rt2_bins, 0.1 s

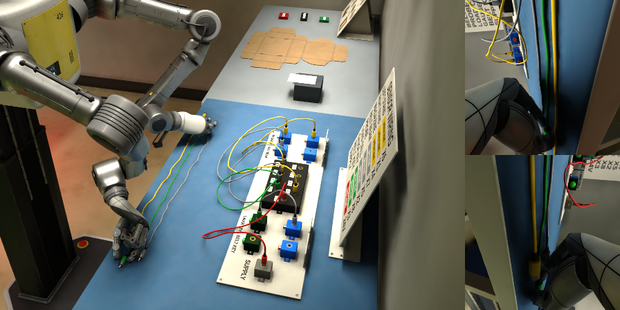R 434 -334 11, 1 -86 -50, 100 1 0, 7, tips 16 34 134, 17 67 135, 7 47 81, -11 43 71. L 448 310 12, 1 87 -50, -100 1 0, 7, tips 16 -34 134, 17 -67 136, 7 -47 80, -11 -43 72. Base. Camera 908 -1108 926, -20 80 -57, 97 24 1

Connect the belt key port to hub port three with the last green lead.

0 128 128 128 128 128 128 238 128 128 128 128 128 128 128 128 128 128 128 128 128 128 127 128 128 128 235 128 128 128 128 128 128 128 128 128 128 128 128 128 128 128
